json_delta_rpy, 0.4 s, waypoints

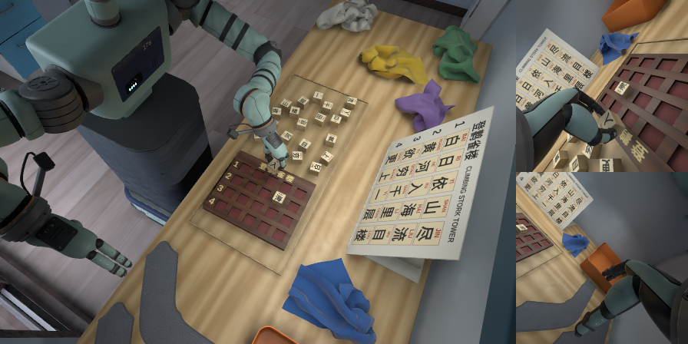R 419 -425 1083, 0 0 -100, 100 -1 0, 81, tips 13 -10 103, 18 89 104, 3 90 105. L 541 -5 842, -1 0 -100, -98 21 1, 14, tips 12 -21 104, 13 -58 105, 6 -37 53. Base. Camera 710 -408 1580, -24 42 -87, 88 48 -1

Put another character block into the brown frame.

{"right": {"position": {"x": -0.1, "y": -0.1, "z": 0.0}, "rotation": {"roll": -0.2, "pitch": 0.0, "yaw": 0.5}, "thumb": {"thumb_x": -0.1, "thumb_y": 0.1, "thumb_z": 0.0}, "index": {"index_x": 0.0, "index_y": -0.2, "index_z": 0.1}, "middle": {"middle_x": 0.0, "middle_y": -0.1, "middle_z": 0.1}}, "left": {"position": {"x": 3.3, "y": -69.2, "z": -18.4}, "rotation": {"roll": 0.3, "pitch": -0.5, "yaw": 12.0}, "grip": 0.01, "thumb": {"thumb_x": 1.3, "thumb_y": -15.3, "thumb_z": -4.3}, "index": {"index_x": 1.8, "index_y": 15.7, "index_z": -4.4}, "middle": {"middle_x": 0.0, "middle_y": -0.5, "middle_z": -0.5}}, "base": {"forward": 0.1, "left": -0.2, "turn_left": 0.0}}
